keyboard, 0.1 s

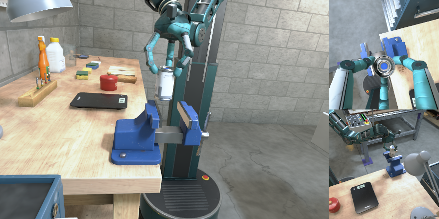R 16 108 564, -4 94 -34, -81 17 56, 46, tips 0 -32 152, 27 16 152, -27 15 152. Camera 1212, 4 36 93, 99 -11 0

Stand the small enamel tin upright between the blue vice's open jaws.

> d7 s3 q1 x14
